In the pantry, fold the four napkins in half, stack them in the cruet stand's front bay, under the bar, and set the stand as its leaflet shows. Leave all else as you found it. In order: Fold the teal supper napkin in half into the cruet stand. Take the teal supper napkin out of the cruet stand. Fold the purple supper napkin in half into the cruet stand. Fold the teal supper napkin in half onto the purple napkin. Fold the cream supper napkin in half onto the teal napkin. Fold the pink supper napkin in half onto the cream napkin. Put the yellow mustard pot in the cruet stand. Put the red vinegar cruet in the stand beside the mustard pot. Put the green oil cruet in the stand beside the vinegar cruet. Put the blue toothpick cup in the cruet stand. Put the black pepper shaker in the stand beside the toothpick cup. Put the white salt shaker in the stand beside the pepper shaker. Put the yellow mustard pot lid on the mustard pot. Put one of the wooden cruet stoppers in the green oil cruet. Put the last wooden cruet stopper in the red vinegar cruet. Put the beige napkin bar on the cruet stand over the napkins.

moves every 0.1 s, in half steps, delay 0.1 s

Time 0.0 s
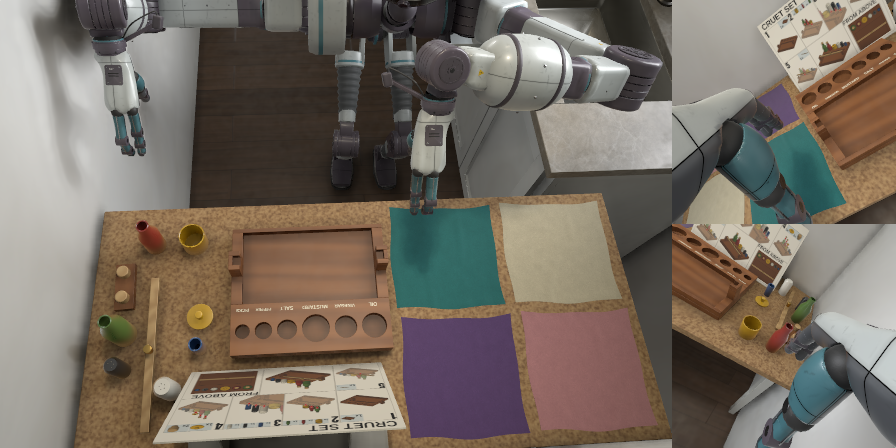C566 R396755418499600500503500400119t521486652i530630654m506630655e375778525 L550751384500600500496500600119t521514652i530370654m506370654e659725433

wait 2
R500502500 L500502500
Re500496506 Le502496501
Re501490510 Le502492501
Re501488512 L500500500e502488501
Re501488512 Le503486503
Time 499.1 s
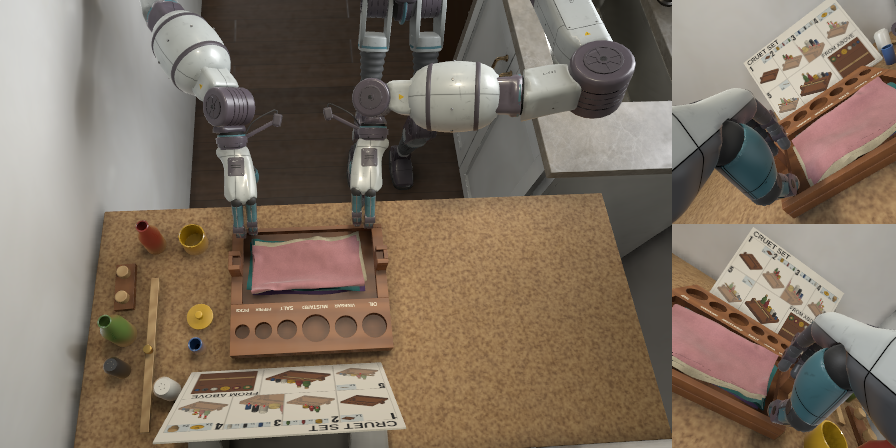C566 R454776371502596471504471404052t521522653i530595655m505595654e395731511 L524776377500594466502534594039t521472653i530412655m506412654e638708418

R466490494513500501500t500488500i500511500m500511500 L557482506502518501500e588480521
R463494493513502501500t500488500i500511500m500511500 L559486504504520501500
R463496493511502501500t500490500i500510500m500510500 L558490502504520499500
R465500492511502501500 L560496499502520500500e588494531
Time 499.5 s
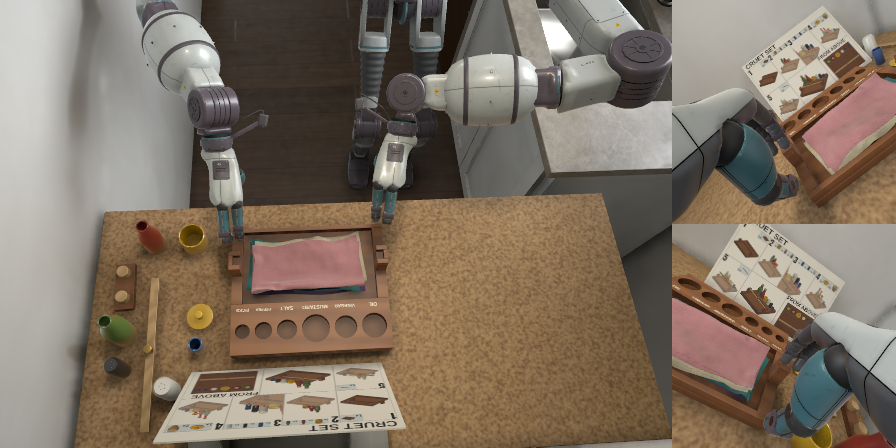C566 R447775370501598480504480402080t521508653i530609655m505608654e395732510 L536772378496595468515533593039t521472653i530412655m506412654e656705423

R463502493509500502500 L560498499502522501500e590492537
R463502493508500500500 L559496497502522501500
R463502493508502500500 L561496497502520500500
R465504492509502502500 L562498499504520499500
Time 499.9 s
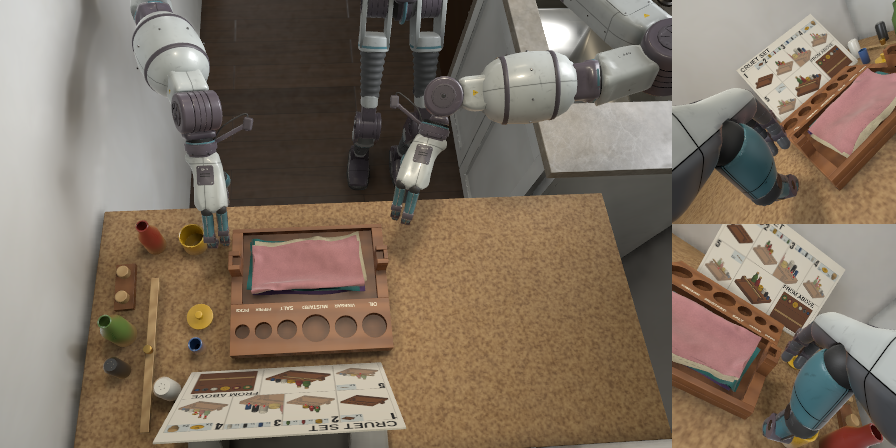C566 R439775369501599486503486401086t521505653i530611655m505611654e396732509 L548772378491595470529532590039t521472653i530412655m506412654e674704431

R465504492509502502500 L559498497504522501500e583496549
R463504493508502500500 L559498495502522501500e577492551
R463506493506500500500 L561498497500520500500
R464508495506500500500 L559500497502520500500
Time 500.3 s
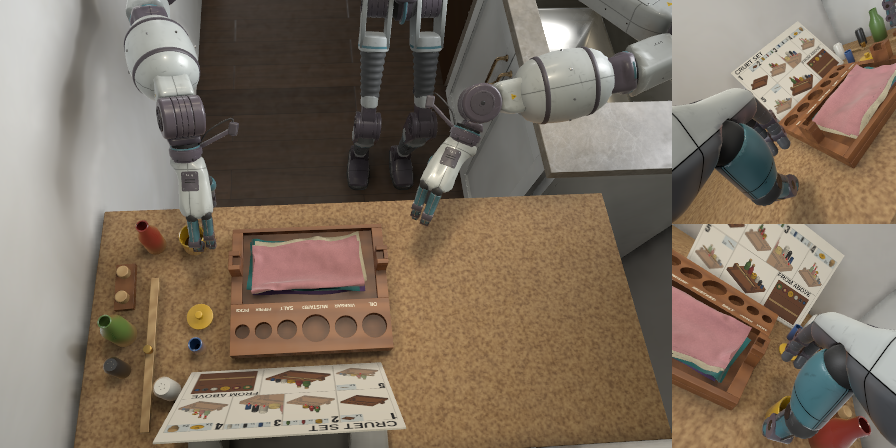C566 R432776368501600492503492400086t521505653i530611655m505611654e396733507 L561772378487595473543530585039t521472653i530412655m506412654e690704441

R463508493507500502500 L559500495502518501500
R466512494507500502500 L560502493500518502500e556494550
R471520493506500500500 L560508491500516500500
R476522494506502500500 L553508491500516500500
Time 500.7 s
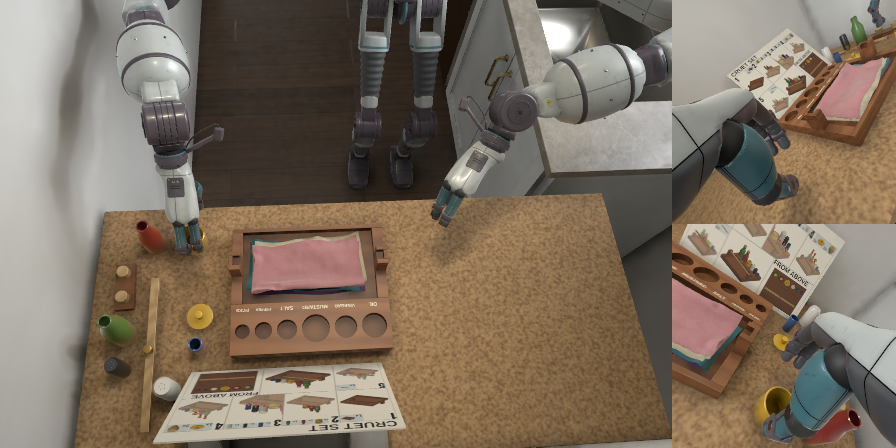C566 R424779367500600496503496400086t521505653i530611655m505611654e397735505 L573772377484595475554530579039t521472653i530412655m506412654e702703451

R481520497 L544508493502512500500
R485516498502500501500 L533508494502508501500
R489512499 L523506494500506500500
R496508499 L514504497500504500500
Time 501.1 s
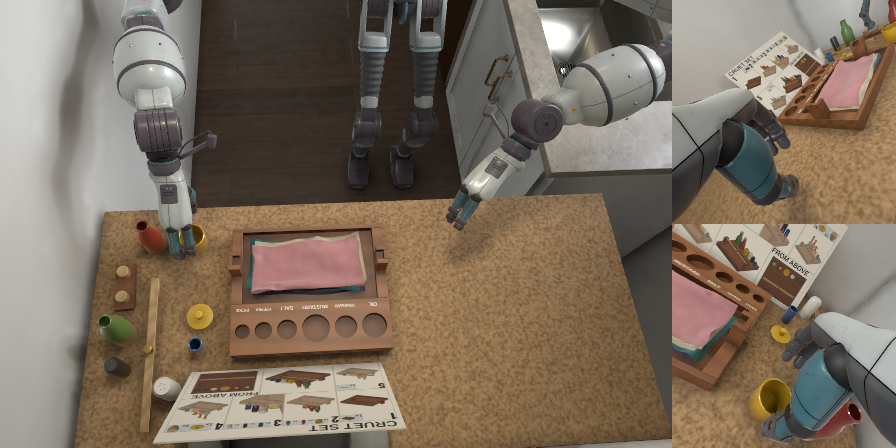C566 R421782366500600499502499400086t521505653i530611655m505611654e397736504 L580774375482595476559530575039t521472653i530412655m506412654e707703457

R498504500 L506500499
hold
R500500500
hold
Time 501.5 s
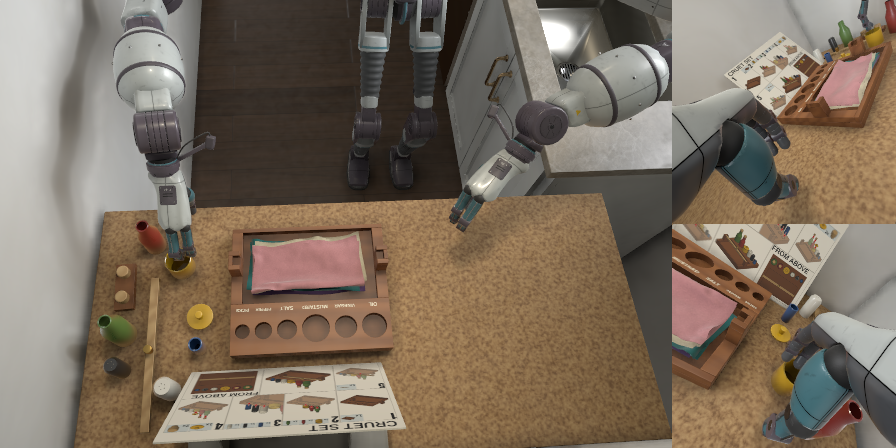C566 R421783366500600499502499400086t521505653i530611655m505611654e397736504 L581774375481595476560530574039t521472653i530412655m506412654e707702457

R500500498
R499500494e501498496
R495500489e503498487
R494500483
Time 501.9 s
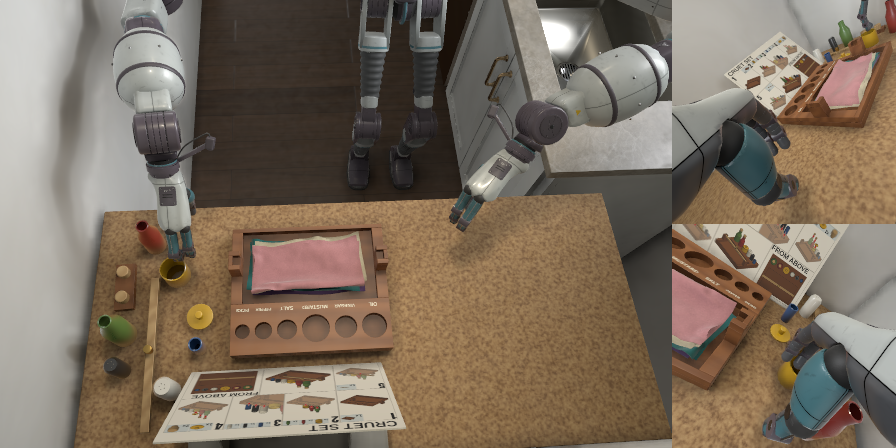C566 R420783365500600499502499400086t521505653i530611655m505611654e397736503 L581774375482595476560530575039t521472653i530412655m506412654e707702457

R490502478
R488502470
R485502465
R484504463
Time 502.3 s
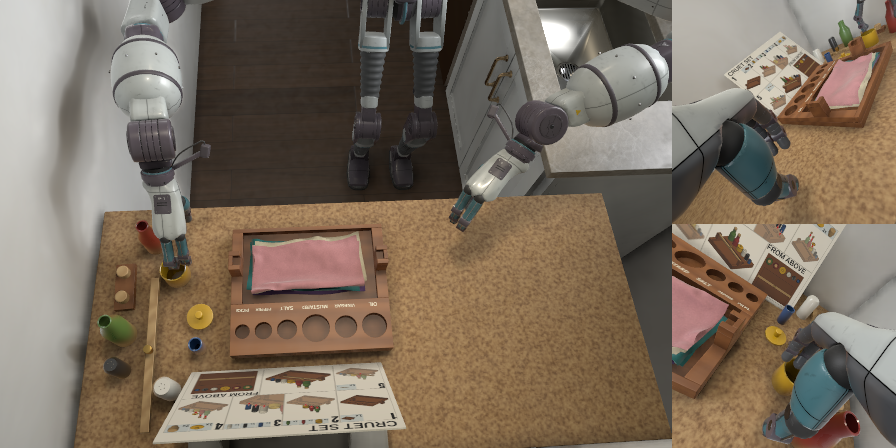C566 R418783360500600499502499400086t521505653i530611655m505611654e399739498 L581774375482595476560530575039t521472653i530412655m506412654e707702457

R485508465500500500500
R486516469
R489526474
R494532483
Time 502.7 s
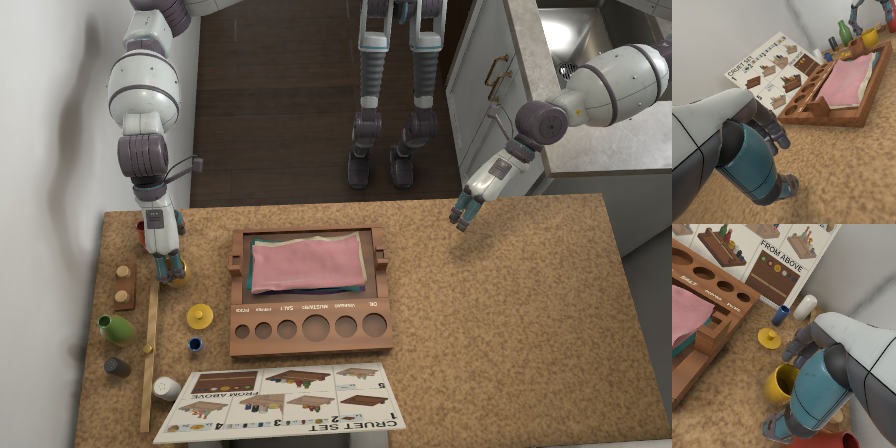C566 R415787353501600499502499400086t521505653i530611655m505611654e402743491 L581774375482595476560530575039t521472653i530412655m506412654e707702457

R498534492
R498536499
R498540500m500499502
R499542502
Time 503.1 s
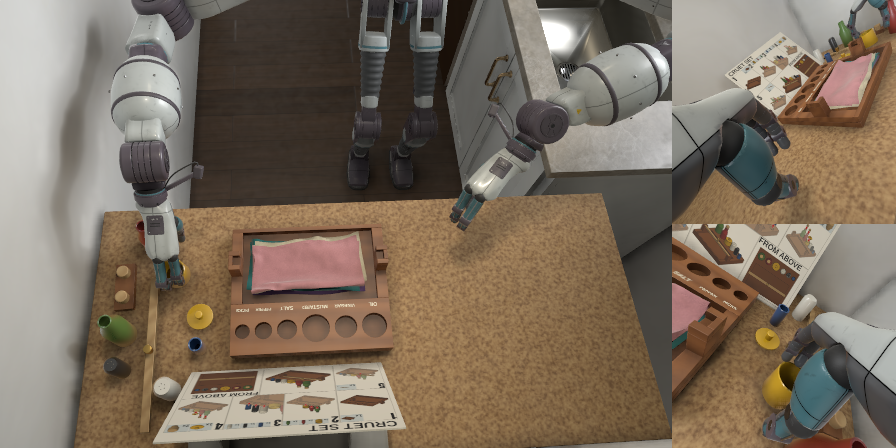C566 R415789351500600495502495400089t521505653i530612654m505617653e402744491 L581774376481595476559530574039t521472653i530412655m506412654e707702457

R499542502m501493503
Ri499497500m501490502
Ri499494500m501486502
Ri499492501m500483502
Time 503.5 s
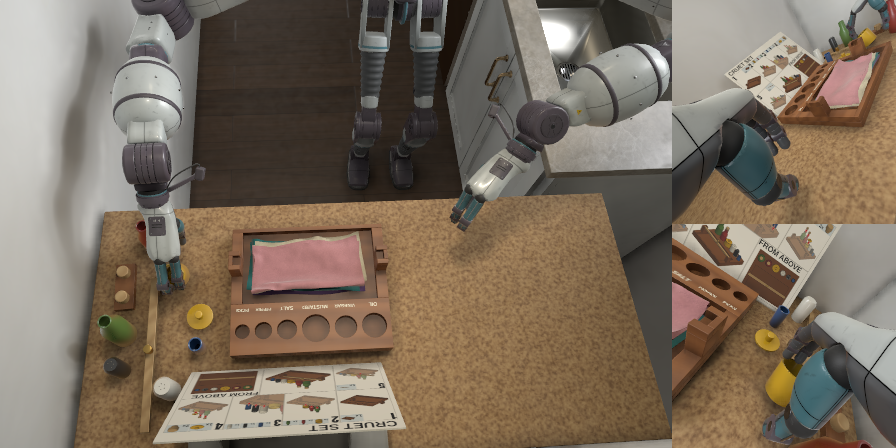C566 R415790350499600493503493400094t521505653i530616654m506622654e402745492 L582774376481595476559530575039t521472653i530412655m506412654e707702457

Ri499492501m500481502
Ri499491501m500480501
Ri500491501m500479501
Ri500492501m500479501
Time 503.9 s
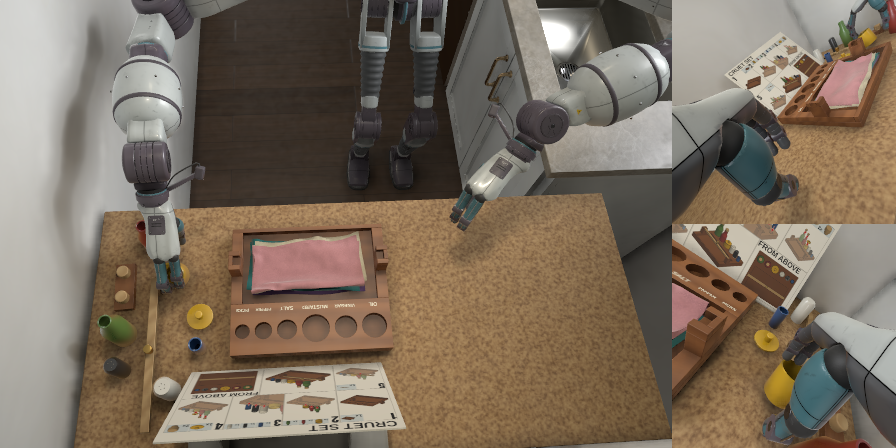C566 R415789350499600492503492400089t521505653i530612654m506617654e402744493 L581774376481595476560530574039t521472653i530412655m506412654e707702457

R498534507m501480501
R498532507m501481501
R497530505i500501500
R497528503i500504500m500491502
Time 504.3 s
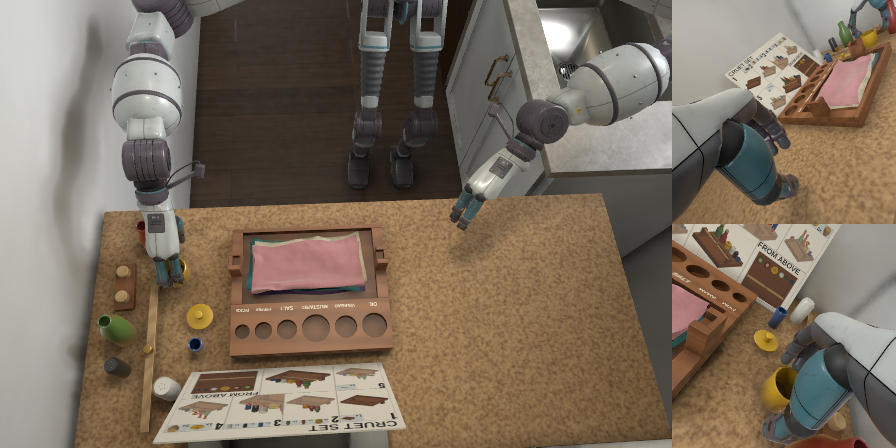C566 R415788351499600493503493400080t521505653i530606655m506605654e402744492 L581774376481595476560530574039t521472653i530412655m506412654e707702457

R499526504i500505499m500493502
R499524504m500495502
R497522505m500497502
R497520505m499498502
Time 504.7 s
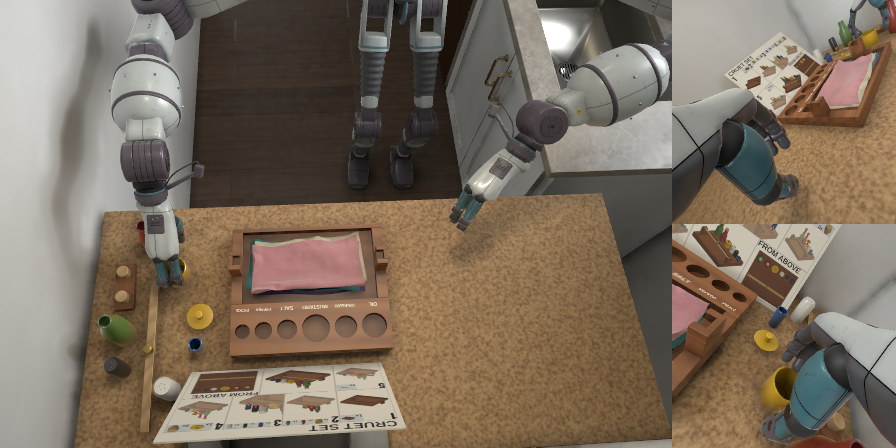C566 R415788351499600495503495400082t521505653i530611654m506605655e402744492 L581774376481595476560530574039t521472653i530412655m506412654e707702457

R499518504m499498501
R499516502m499499501
R499514502m499500501
R499510502m499501501
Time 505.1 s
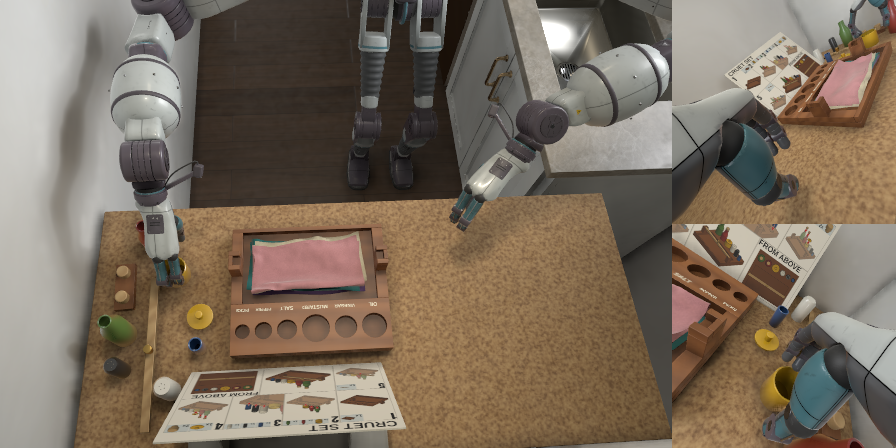C566 R415788351500600496503496400083t521505653i530611654m506606655e402744491 L581774376481595476560530575039t521472653i530412655m506412654e707702457

R499508502m499502500
R498506500m500502500
R498502500m500503500
R498496500
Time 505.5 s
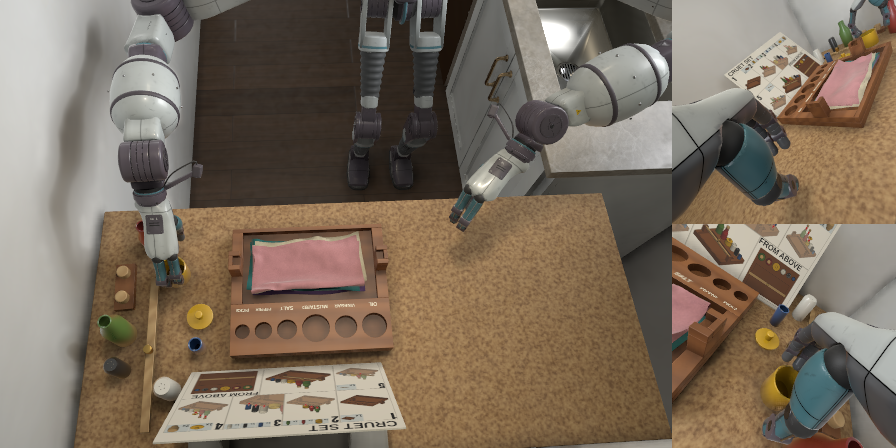C566 R415787352500600498502498400084t521505653i530611654m506608655e402744491 L581774375482595476560530575039t521472653i530412655m506412654e707702457

R500492500m500503500
R500486500
R500488500
hold
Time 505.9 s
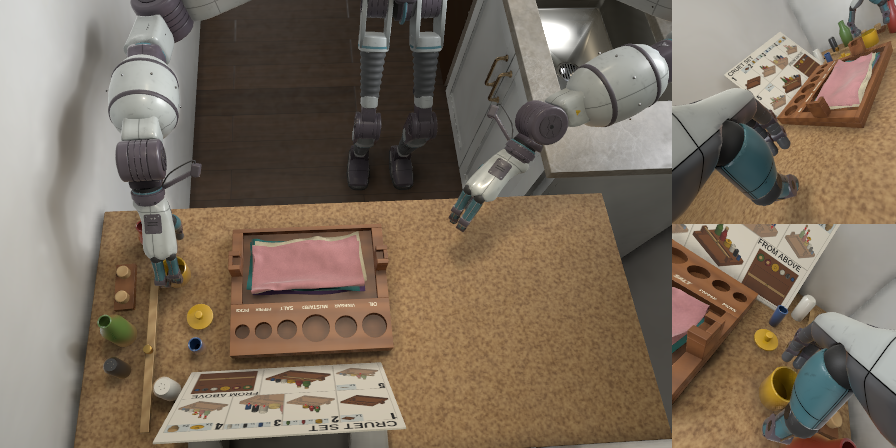C566 R414785352500600499502499400086t521505653i530611654m506611655e403744490 L581774375482595476560530575039t521472653i530412655m506412654e707702457

hold
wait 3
R499500496
R498500492
R498502490
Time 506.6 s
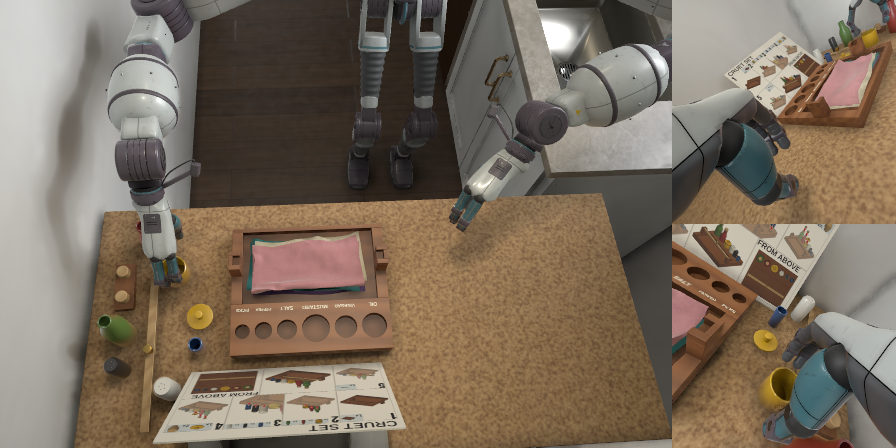C566 R414785351500600499502499400086t521505653i530611654m506611655e403744489 L581774375482595476560530575039t521472653i530412655m506412654e707702457

R495502489
R495502489
R495502489
R498504490
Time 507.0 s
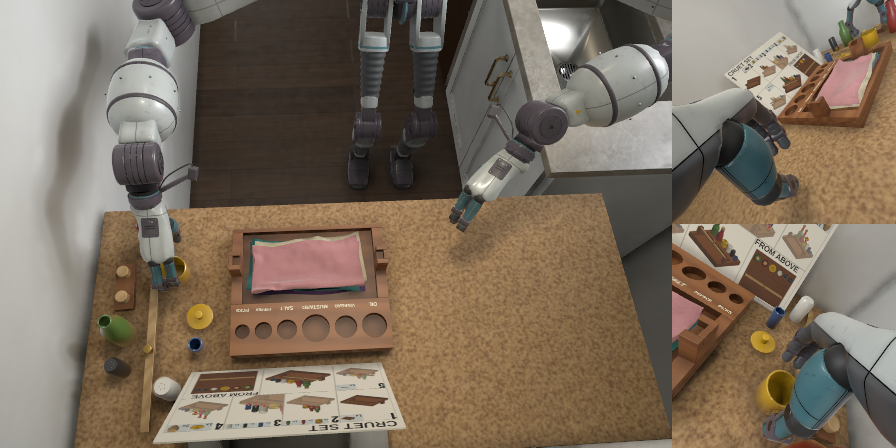C566 R413785349500600499502499400086t521505653i530611654m506611655e404745487 L581774375482595476560530575039t521472653i530412655m506412654e707702457

R496506491
R496508493
R497510495
R499512496
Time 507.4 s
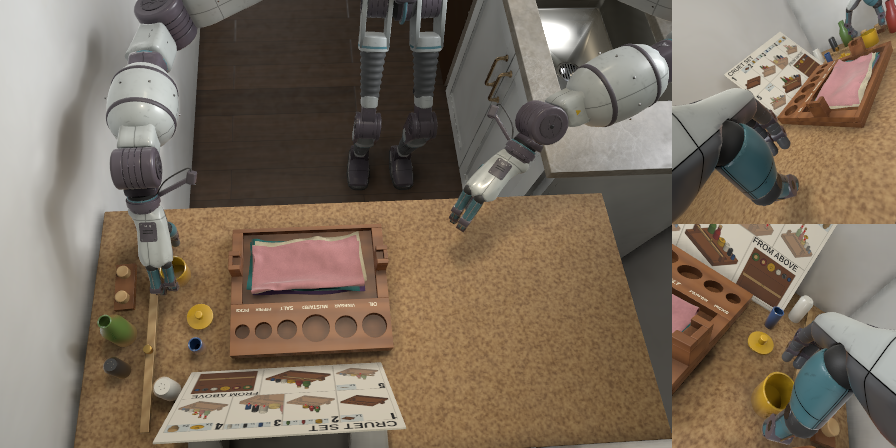C566 R413786347500600499502499400086t521505653i530611654m506611655e405746485 L581774375482595476560530575039t521472653i530412655m506412654e707702457

R499514496
R500512498
R500512498
R500512500
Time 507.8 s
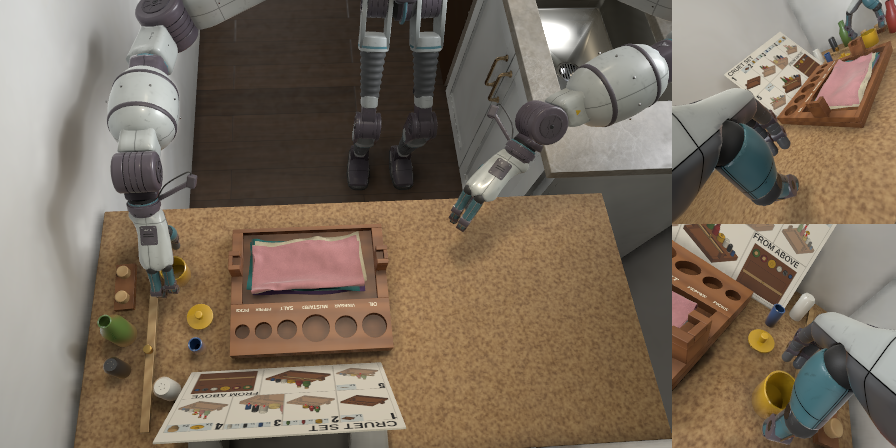C566 R412789347500600499502499400086t521505653i530611654m506611655e405747485 L581774375482595476560530575039t521472653i530412655m506412654e707702457

R500512500
R500512500
R500512500
R500512500e498496500
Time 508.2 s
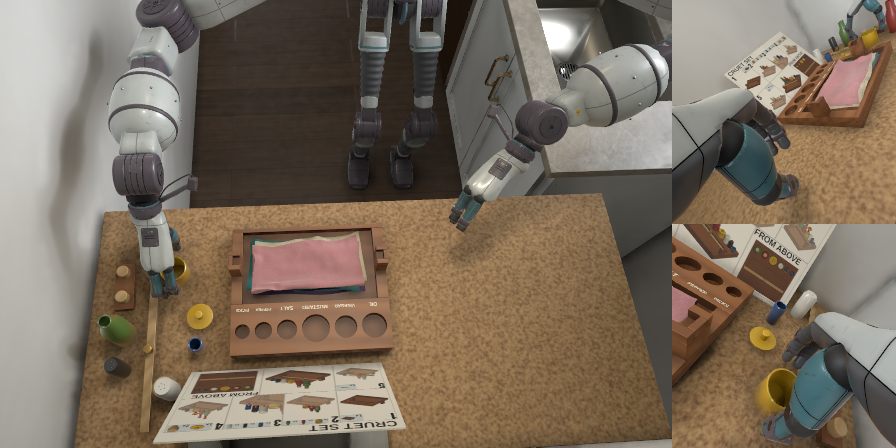C566 R412791347500600499502499400086t521505653i530611654m506611655e406747485 L581774375482595476560530575039t521472653i530412655m506412654e707702457

R500512500
R500510500
R500508500
hold
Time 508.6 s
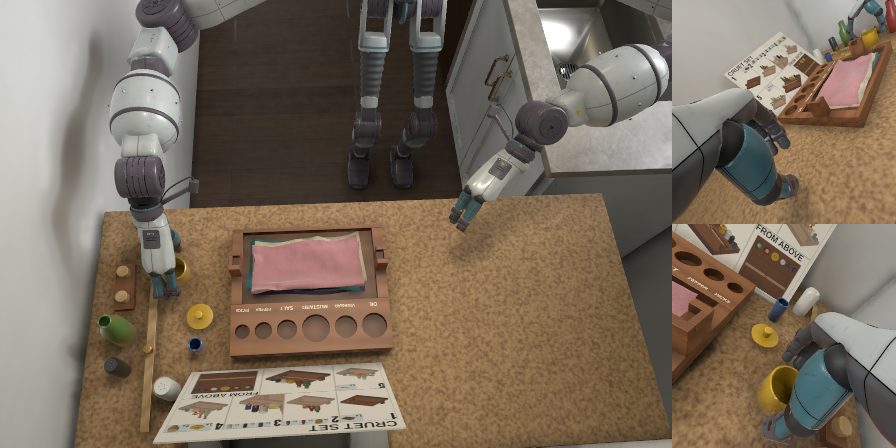C566 R412794347500600499502499400086t521505653i530611654m506611655e405747486 L581774375482595476560530575039t521472653i530412655m506412654e707702457

R500502500
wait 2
Rt500504500i500496500m500497499
Rt500506500i500494500m500495499
Rt500506500i500494500m500495500
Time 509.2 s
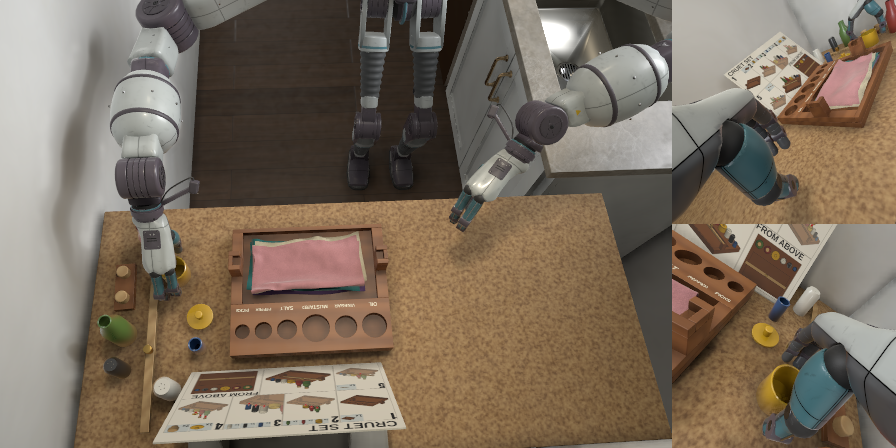C566 R412794347500600499502499400080t521508653i530608654m506608654e405747486 L581774375482595476560530575039t521472653i530412655m506412654e707702457

Rt500505500i500494500m500495500
Rt500505500i500494500m500495500
Rt500505500i500494500m500495500
Rt500504500i500495500m500495500
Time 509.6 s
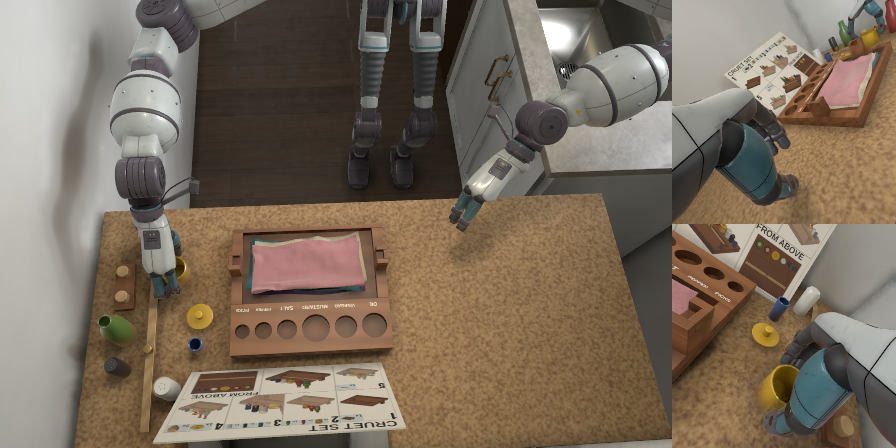C566 R412794347500600499502499400066t521514653i530600654m506602654e405747486 L581774375482595476560530575039t521472653i530412655m506412654e707702457

Rt500504500i500495500m500495500
Rt500504500i500495500m500495500
Rt500504500i500496500m500495500
Rt500504500i500496500m500495500
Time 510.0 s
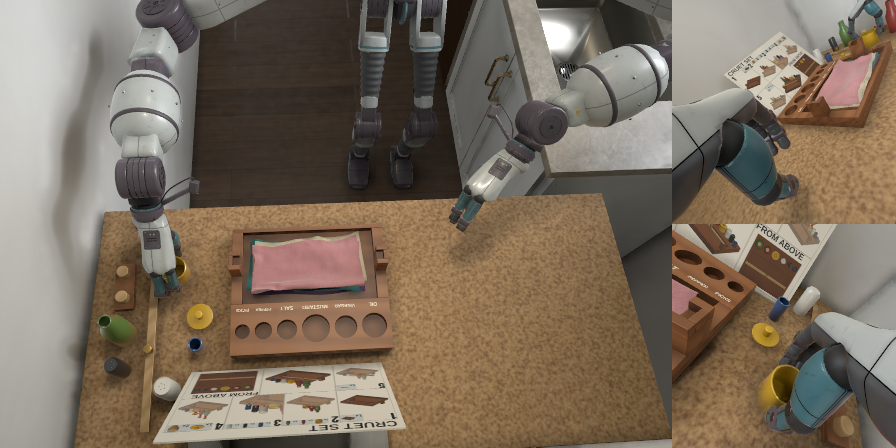C566 R412794347500600499502499400057t522518653i530595654m506596654e405747486 L581774375482595476560530575039t521472653i530412655m506412654e707702457

Rt500499500i500500501m500495500
Ri500501500m500499500
Rt500506500i500497500
Rt501514499i500492499m500498499
Rt501518498i500489499m500495499
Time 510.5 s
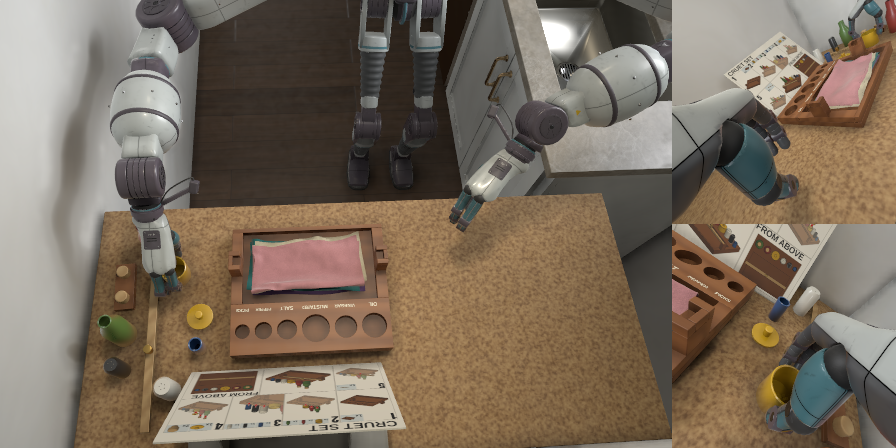C566 R412794347500600499502499400054t522519653i530594655m506594654e405747486 L581774375482595476560530575039t521472653i530412655m506412654e707702457

Rt501516498i500490498m500494499
Rt501517498i500488498m500492499
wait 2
Rt501517497
R500498500
R500490500
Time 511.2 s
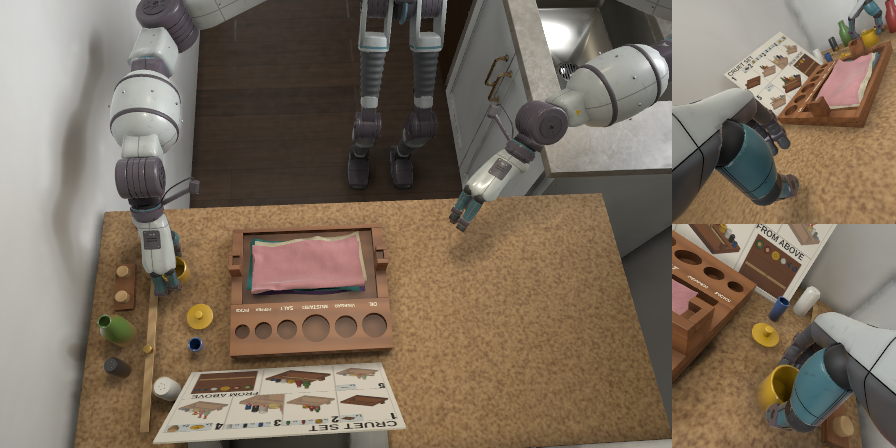C566 R412794346500600499502499400052t521520653i530592655m506593655e405747485 L581774375482595476560530575039t521472653i530412655m506412654e707703457

R502478500500498500500
R503464497
R510454491
R520446482
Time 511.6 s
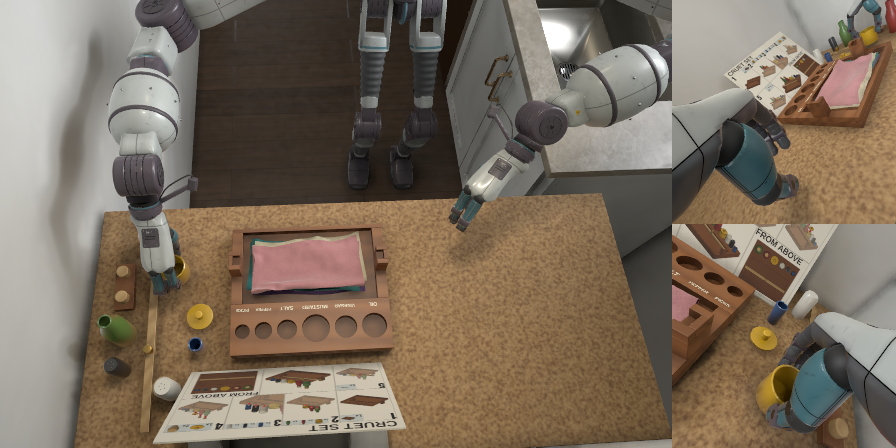C566 R413789346500600499503499400052t521520653i530592655m506593655e406746484 L581774375482595476560530575039t521472653i530412655m506412654e707702457

R532442473
R541448467
R548458463
R554472460
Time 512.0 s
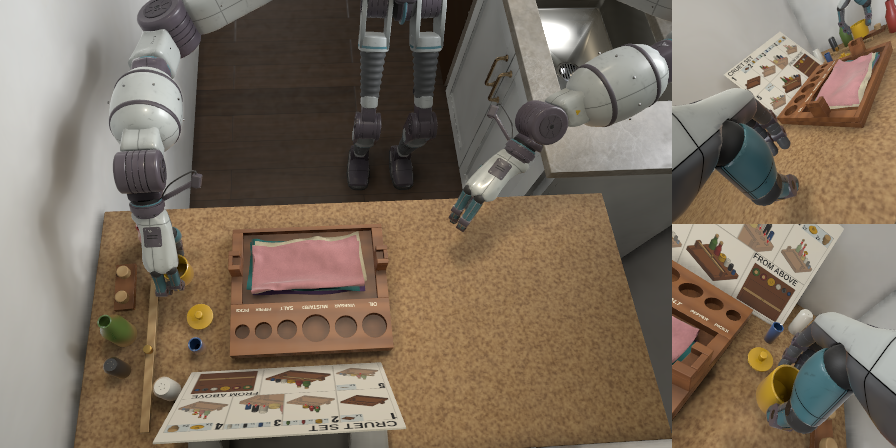C566 R420778340501600499503499400052t521520653i530592655m506593655e410746476 L581774375482595476560530575039t521472653i530412655m506412654e707702457

R558480459
R560486460
R560488460e530498455
R562490461
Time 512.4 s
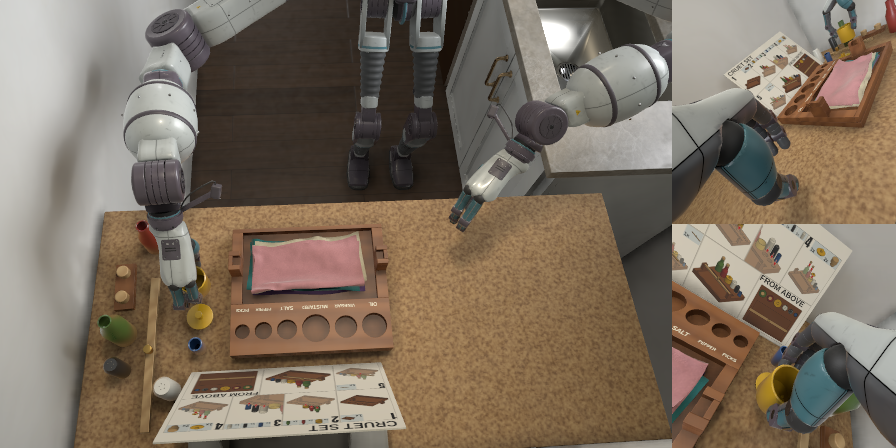C566 R432774332501600499503499400052t521520653i530592655m506593655e416746466 L581774375482595476560530575039t521472653i530412655m506412654e707702457

R565490463
R566494467
R566494469
R567496473
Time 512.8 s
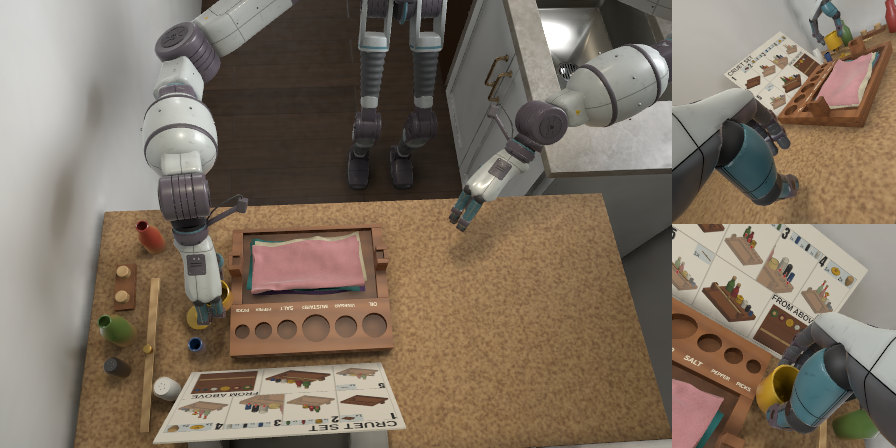C566 R445773324501600499503499400052t521520653i530592655m506593655e423747457 L581774375482595477560530575039t521472653i530412655m506412654e707702457

R570500476
R571500480
R572502482e526500473
R572502484
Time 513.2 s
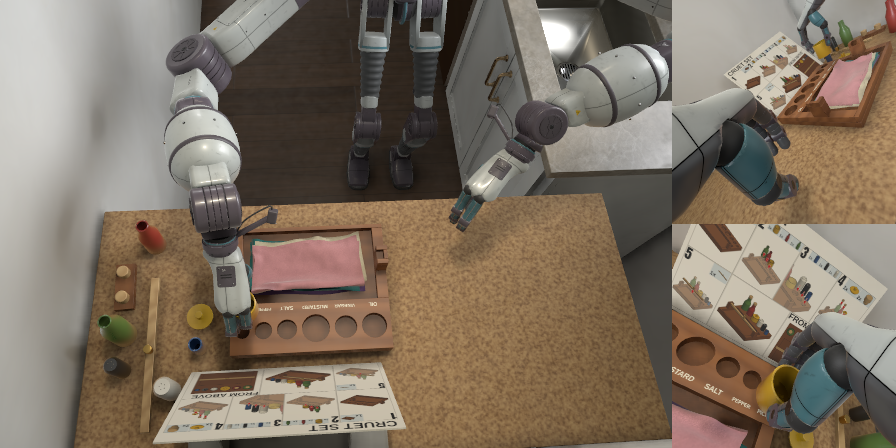C566 R460773319500600499503499400052t521520653i530592655m506593655e430748450 L581774375482595476560530575039t521472653i530412655m506412654e707702457

R571504486
R573506488
R572508490
R574508490
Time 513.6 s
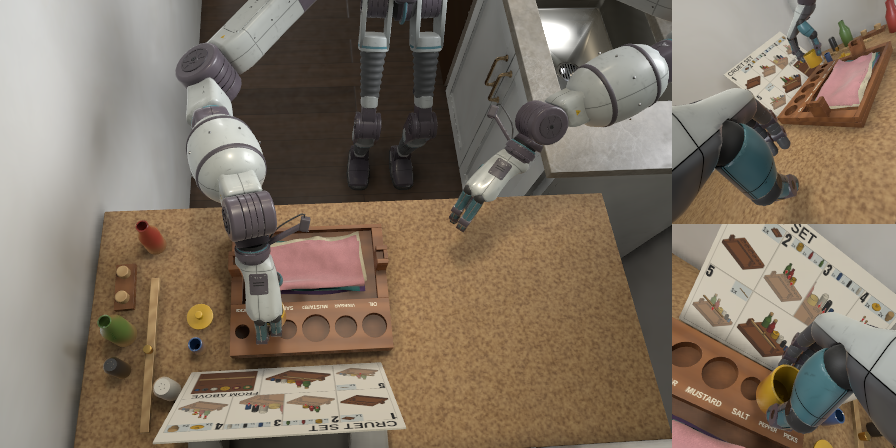C566 R475774315500600499503499400052t521520653i530592655m506593655e436749444 L581774375482595476560530575039t521472653i530412655m506412654e707702457

R572512492
R569520495e528508481
R561526497e523508486
R543530497
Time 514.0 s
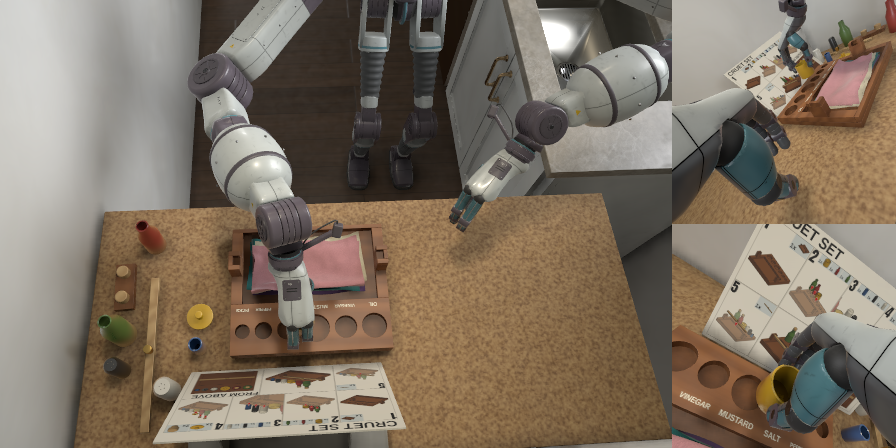C566 R490777314500600499503499400052t521520653i530592655m506593655e442751440 L581774375482595476560530575039t521472653i530412655m506412654e707702457

R527530499
R513526501
R504516501
hold
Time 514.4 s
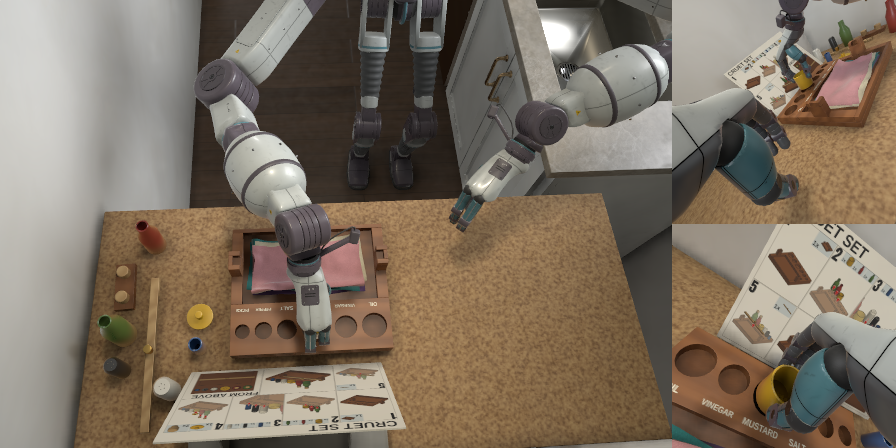C566 R495783313500600499503499400052t521520653i530592655m506593655e444754440 L581774375482595477560530575039t521472653i530412655m506412654e707702457

hold
hold
R500500498
R500502498
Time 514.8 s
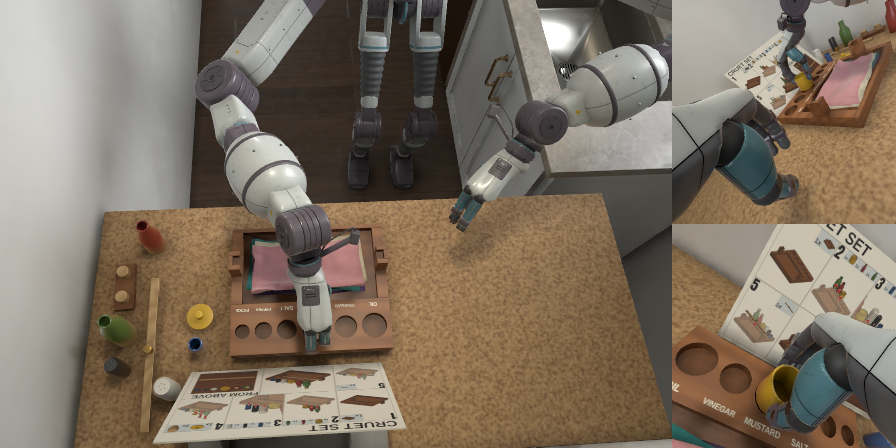C566 R495783313500600499503499400052t521520653i530592655m506593655e444754440 L581774375482595476560530575039t521472653i530412655m506412654e707702457

R500504498
R500506498
R500506500
R500506500
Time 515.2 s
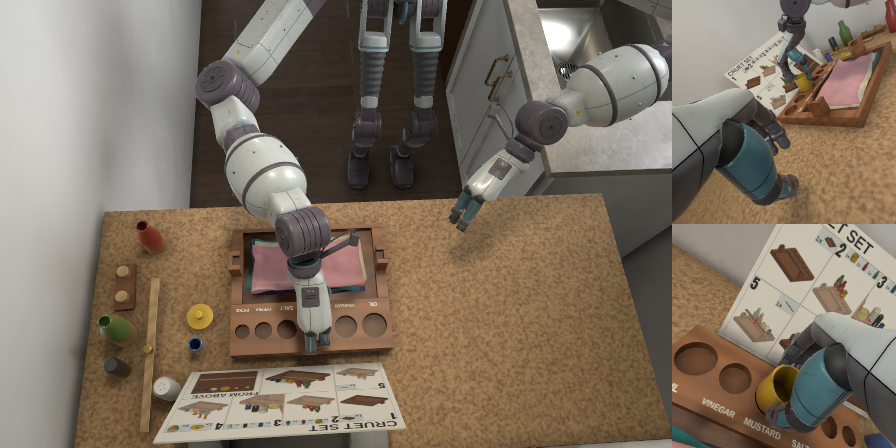C566 R495785313500600499503499400052t521520653i530592655m506593655e444755440 L581774375482595476560530575039t521472653i530412655m506412654e707702457

R500508500
R500508500
R500508500
R500506500
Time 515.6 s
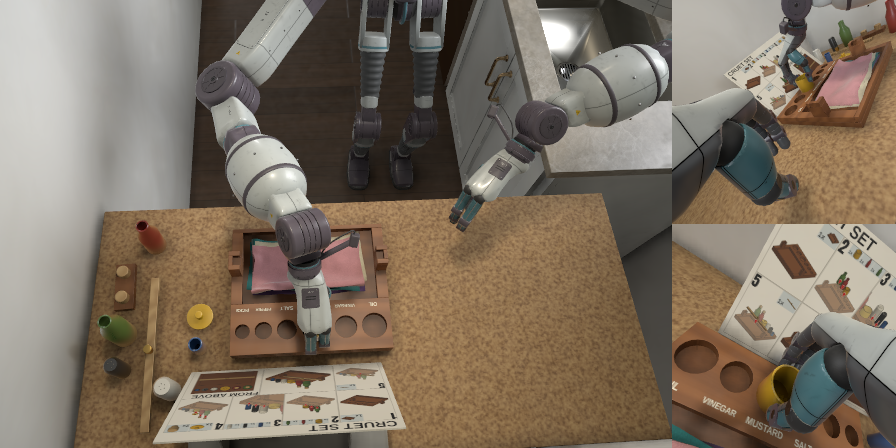C566 R495786313500600499503499400052t521520653i530592655m506593655e444755440 L581774375482595476560530575039t521472653i530412655m506412654e707702457

R500508500
R500508500
R500508500
R500506500
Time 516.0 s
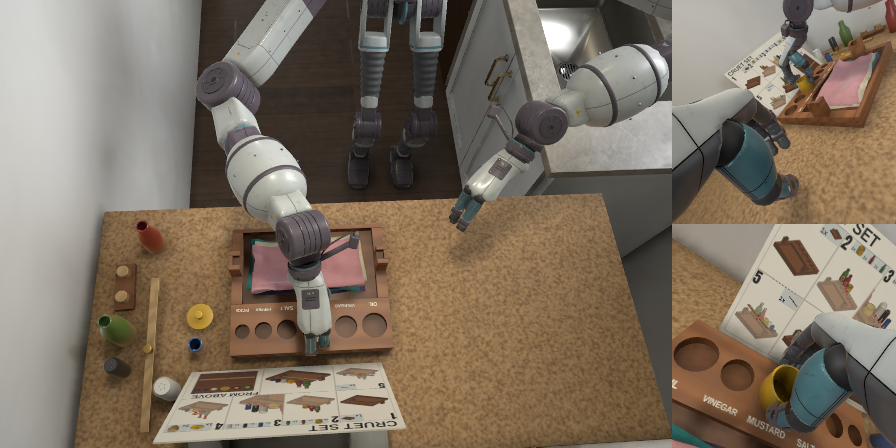C566 R495788313500600499503499400052t521520653i530592655m506593655e444756440 L581774375482595476560530575039t521472653i530412655m506412654e707702457

R500506500
R500506500
R500506502
R500506502
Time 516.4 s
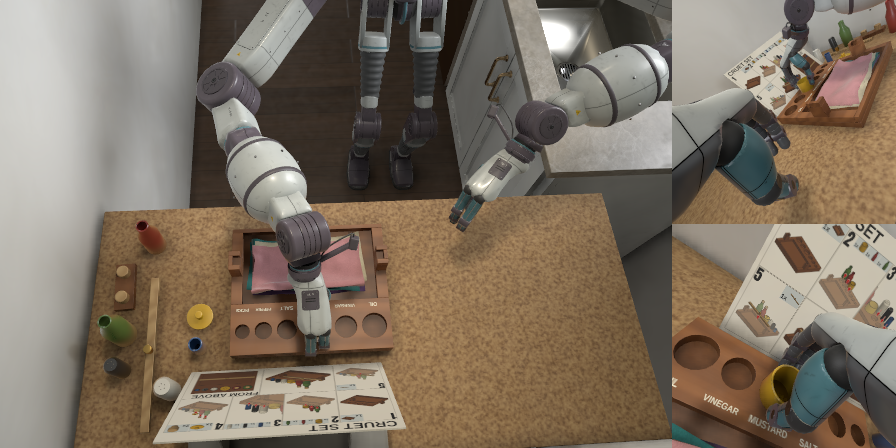C566 R495789313500600499503499400052t521520653i530592655m506593655e444757441 L581774375482595476560530575039t521472653i530412655m506412654e707702457

R500504500
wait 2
Rt501514498i499491498m501495498
Rt500505500i500497500m500498500
Rt500499500i500501500m500501500
hold
R500504500i500501500m500501500
Rt500499500i500501500m500501500
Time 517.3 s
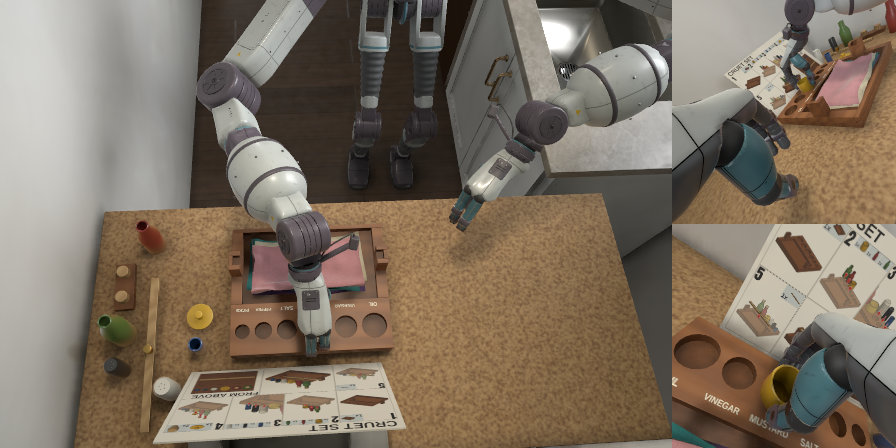C566 R495790313500600499503499400055t521518653i530594655m506594655e444757441 L581774375482595476560530575039t521472653i530412655m506412654e707702457

Rt500498500i500503500m500503500
Rt500494500i500508500m500508500
Rt500492500i500510500m500510500
Rt500492500i500509500m500509500
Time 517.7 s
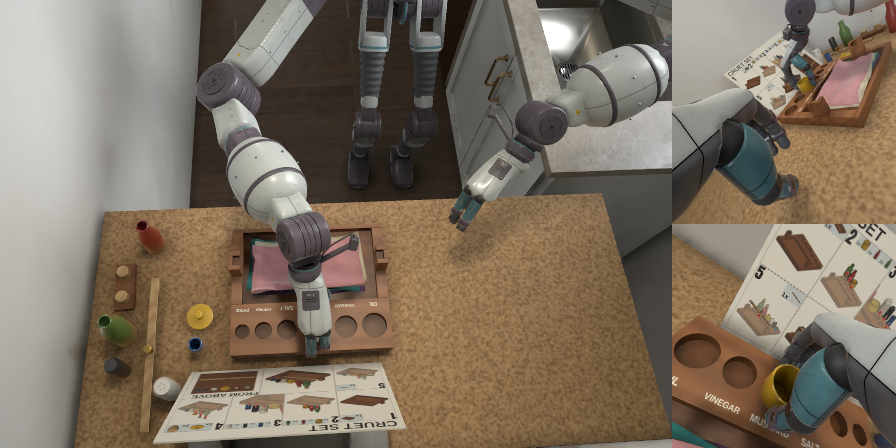C566 R495790313500600499503499400064t521515653i530599655m506600655e444757441 L581774375482595476560530575039t521472653i530412655m506412654e707702457

Rt500496500
Rt500499500
hold
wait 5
R500492500
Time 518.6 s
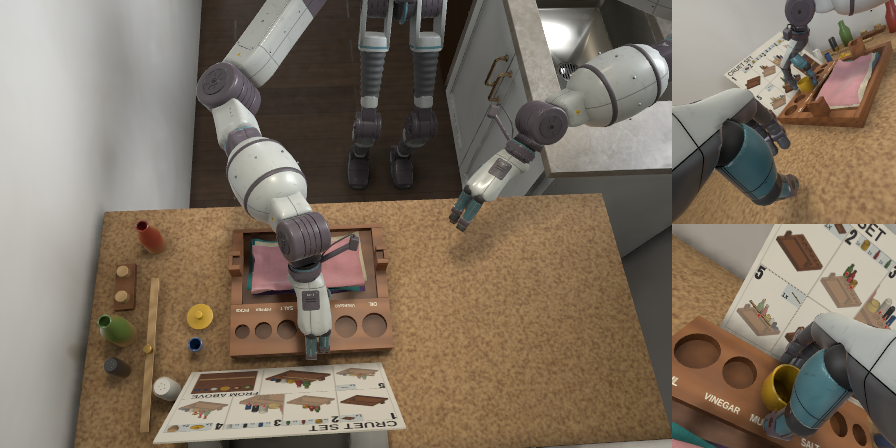C566 R495790313500600499503499400076t521509653i530606655m506606655e444757441 L581774375482595476560530575039t521472653i530412655m506412654e707702457

R500482500
R500466500
R499454502
R487440507e485470500
